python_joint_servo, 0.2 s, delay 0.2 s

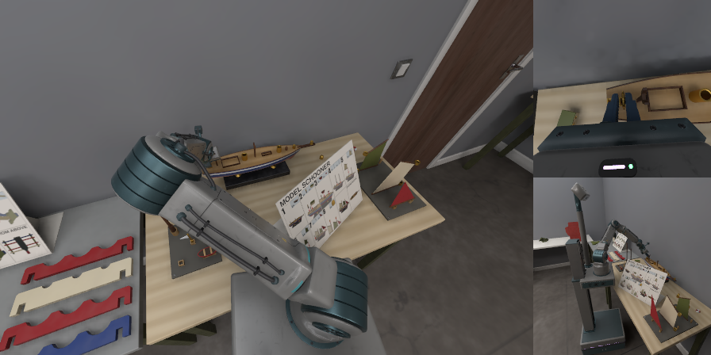R joints -65 52 -46 99 71 17 145, 632 307 169, 57 9 -82, 18 -98 3, 12. Torso joints 596. Base. Head -7 51. Camera 0 141 802, 62 -8 -78, -13 -99 0
arm.servo_j([-1.128, 0.911, -0.798, 1.736, 1.243, 0.290, 2.539])
arm.gripper.move(0.012)
torso.move(0.596)
base.move(0.000, 0.000, 0.000)
head.move(-0.129, 0.889)

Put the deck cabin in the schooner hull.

arm.servo_j([-1.235, 0.831, -0.905, 1.812, 1.162, 0.338, 2.610])
head.move(-0.129, 0.887)
